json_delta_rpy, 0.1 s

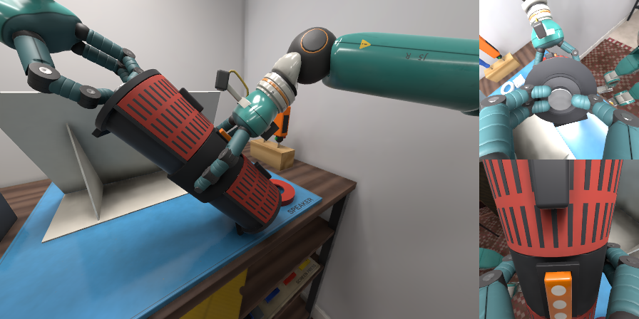R 463 1 958, -1 72 -69, 100 0 -1, 104, tips 0 -61 146, 12 60 147, -12 60 147. L 465 98 1068, -1 -70 -71, -93 27 -25, 27, tips 0 25 129, 12 -18 130, -12 -19 130. Base. Head -9 23. Camera 200 -15 1075, 91 -15 -39, -16 -99 0

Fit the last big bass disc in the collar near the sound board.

{"right": {"grip": 0.71}, "left": {"position": {"x": 0.4, "y": -2.2, "z": -2.6}, "grip": 0.09}}
